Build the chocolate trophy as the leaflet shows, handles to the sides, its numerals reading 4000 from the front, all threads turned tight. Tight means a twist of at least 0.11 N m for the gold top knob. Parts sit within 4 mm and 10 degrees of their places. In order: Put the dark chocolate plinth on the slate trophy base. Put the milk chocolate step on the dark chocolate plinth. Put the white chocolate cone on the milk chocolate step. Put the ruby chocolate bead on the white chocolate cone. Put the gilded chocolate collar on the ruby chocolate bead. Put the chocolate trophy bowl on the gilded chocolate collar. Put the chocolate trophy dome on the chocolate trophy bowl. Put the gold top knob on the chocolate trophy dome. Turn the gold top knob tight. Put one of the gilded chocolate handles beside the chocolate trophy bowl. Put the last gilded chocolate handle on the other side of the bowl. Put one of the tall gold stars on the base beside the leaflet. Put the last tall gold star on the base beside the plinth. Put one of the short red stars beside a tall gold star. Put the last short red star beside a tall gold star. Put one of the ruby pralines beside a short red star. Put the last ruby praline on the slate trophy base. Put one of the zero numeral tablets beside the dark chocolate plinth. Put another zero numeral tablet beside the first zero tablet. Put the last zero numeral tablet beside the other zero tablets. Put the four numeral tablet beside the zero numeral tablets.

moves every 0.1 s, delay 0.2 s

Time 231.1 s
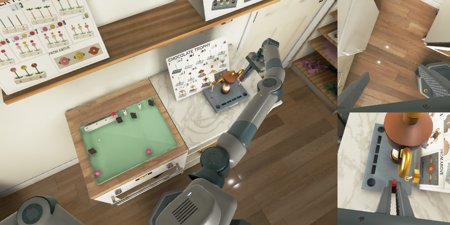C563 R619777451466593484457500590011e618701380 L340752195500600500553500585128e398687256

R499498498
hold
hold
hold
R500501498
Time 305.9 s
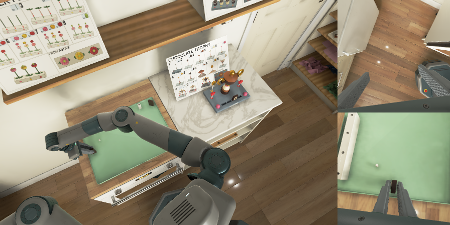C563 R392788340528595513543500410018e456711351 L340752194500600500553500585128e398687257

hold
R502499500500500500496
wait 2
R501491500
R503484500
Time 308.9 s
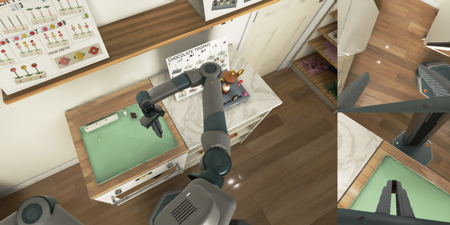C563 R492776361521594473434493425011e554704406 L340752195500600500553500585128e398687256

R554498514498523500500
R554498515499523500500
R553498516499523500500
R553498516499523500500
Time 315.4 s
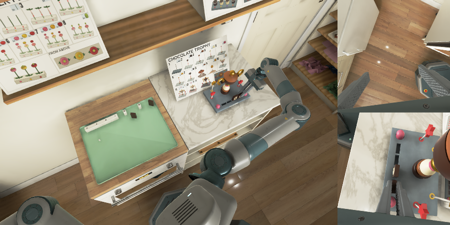C563 R617786429468594489457496590012e642709352 L340752195500600500553500585128e398687256

hold
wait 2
R500488499e500500500
R498478497
R486474488500498500500
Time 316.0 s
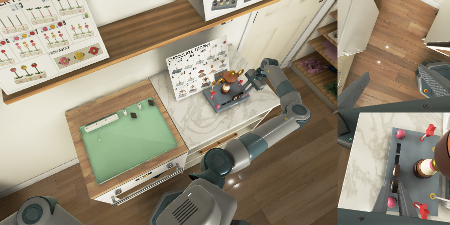C563 R617787428468594489457496590020e642710352 L340752195500600500553500585128e398687256

R473476478501495501500
R466483473504489502500e510497481
R467488474507484503500e509503483
R472494479508480504500e507507485
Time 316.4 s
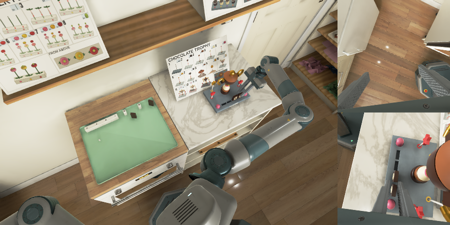C563 R613779425469594489455496589020e644707349 L340752195500600500553500585128e398688256

R478496483508479504510e505507489
R481497486508478504500e503508493
R483497487508478504500e503510492
R484497487508478504500
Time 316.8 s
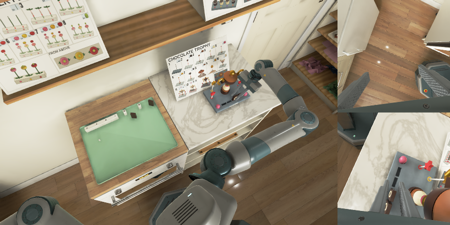C563 R602777418468594490437486576030e647708342 L340752195500600500553500585128e398687256

R485498487508479504500
R485498488509479504500
R485498488509479503500
R485498488509479503500
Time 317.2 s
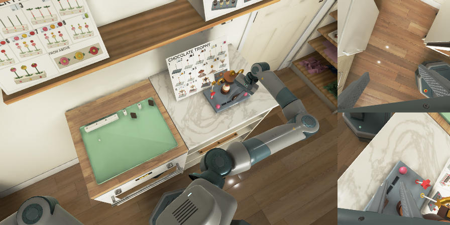C563 R596776414467594491420477555030e648711340 L340752195500600500553500585128e398687256

R485498488509479503500e501508496
R485498488509479503500e501511495
R485498488509478503500e501511495
R485498488509479503500e500509497
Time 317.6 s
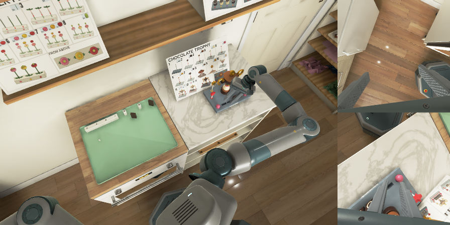C563 R591776410465594493410469530030e649713337 L340752195500600500553500585128e398687256

R484499488509479503500e500509497
R484499489509479503500e500507498
R484499490509479503500e499507500
R484498490509479502500e499508500
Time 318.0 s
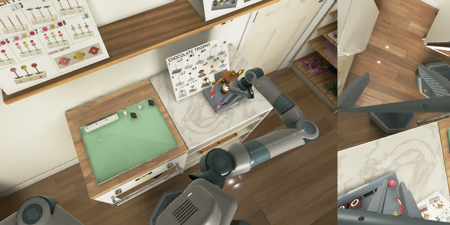C563 R585776407464593494407464501030e649717335 L340752195500600500553500585128e398687256

R483498490509479502500
R483498491509479502500
R483499491509479503500
R483499492510479503500
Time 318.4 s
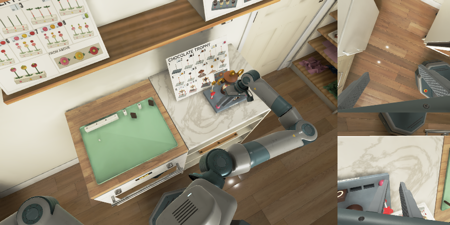C563 R579775404463593495411464473030e649719335 L340752195500600500553500585128e398687256

R482498493510479502500e497509504
R482498493510479502500
R482498494510479502500
R482499494510479502500
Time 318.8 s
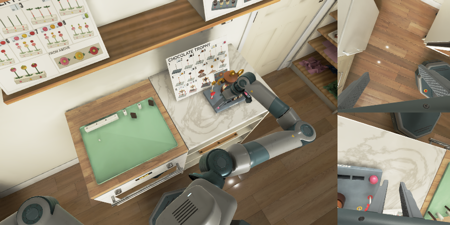C563 R573775401462592496422466447030e649721335 L340752195500600500553500585128e398687256

R482499494510479502500
R482499494510479502500e495506508
R482499495510479502500e495507508
R482498496510479502500e495508508
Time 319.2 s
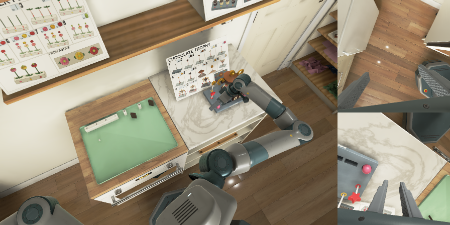C563 R566775400461592498440473425030e648723337 L340752195500600500553500585128e398687256

R482499496510479501500e495504510
R481499497510479501500e495503511
R481499497510479501500e495503511
R481498498510480501500e494503512
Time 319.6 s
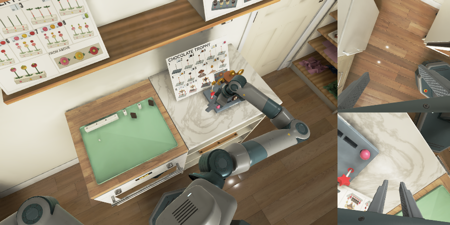C563 R560775399460592499462482409030e646725339 L340752195500600500553500585128e398687256

R482499498511480501500e494503511
R481499498511479501500e494504511
R482499498510480502500
R488498498507486501500
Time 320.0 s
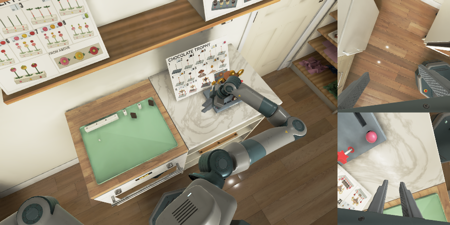C563 R553775398460592500486494401030e644726343 L340752195500600500553500585128e398687256

hold
R499499499
hold
hold
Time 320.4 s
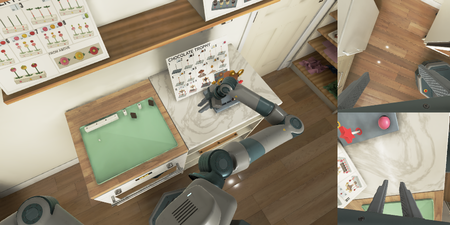C563 R548775398459591501505503400030e643727346 L340752195500600500553500585128e398687256

R494499499503493501500
R487499499507486501500
R482499500510481501500
R481499500511480501500e492500514
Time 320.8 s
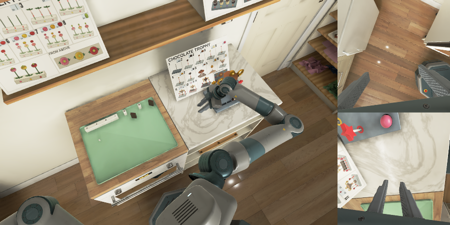C563 R547775398458591501509505401030e643727346 L340752195500600500553500585128e398687256

R481499500511479500500e492501515
R482499500511479500500e491501515
R482498501511479500500
R482498501511480501500
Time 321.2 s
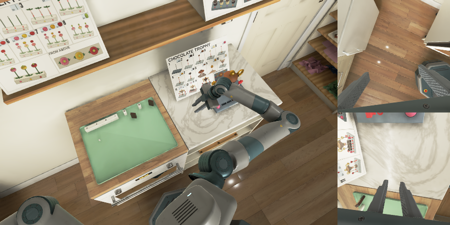C563 R540776399458591502534518408030e640727351 L340752195500600500553500585128e398687256

R481499502511480501500
R482499502512480501500
R481499502512480500500e491498515
R482499502511480500500e489499516
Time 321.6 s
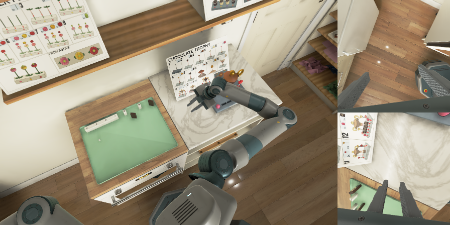C563 R534776400457590504555530422030e637726356 L340752195500600500553500585128e398687256

R481499503511480500500
R482499503511480500500
R482499503512479500500
R482499503512480500500
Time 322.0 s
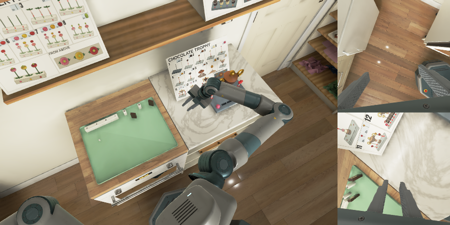C563 R527776401456589505572539443030e634725361 L340752195500600500553500585128e398687256

R482499504512480500500e489494515
R482499504512480500500e488496515
R482499504512480500500e487496515
R483500504512480499500e488494515
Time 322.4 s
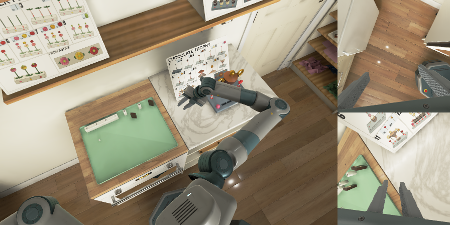C563 R520776403455589507584545469030e631723366 L340752195500600500553500585128e398687256

R482499504512480499500e486494516
R482499504512480499500e486492516
R482499504512480500500
R482499504512480500500
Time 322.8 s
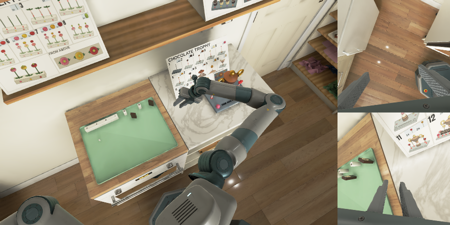C563 R514776405454588508589546497030e626721371 L340752195500600500553500585128e398687256

R483499504512480499500
R483499504512481499500
R483499504512481499500
R482499504512480499500
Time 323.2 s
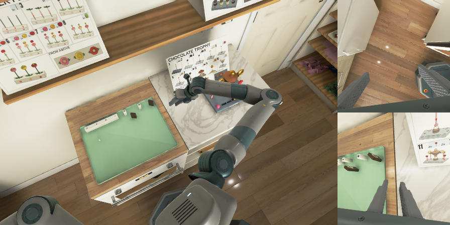C563 R508776407453588509586544526030e622718376 L340752195500600500553500585128e398687256

R482499504513480499500
R482499504513480499500
R483499504512481499500
R482499505512481499500
